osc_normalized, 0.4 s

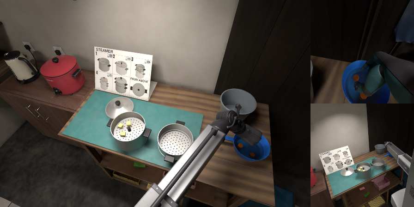R 917 -151 94, 41 -5 -91, 6 -99 8, 19, tips 14 21 122, 15 74 123, 6 36 87, -9 31 78, -18 32 70. Base. Camera 319 -100 889, 46 45 -77, 63 -77 -7

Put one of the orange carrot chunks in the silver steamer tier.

[0.079, -0.135, -0.318, 0.000, 0.000, 0.000, 0.59, -0.001, 0.009, 0.000, 0.000, -0.021, 0.003, 0.000, 0.000, 0.000, 0.000, 0.000, 0.000, 0.000, 0.000, 0.000, 0.000, 0.000, 0.000]
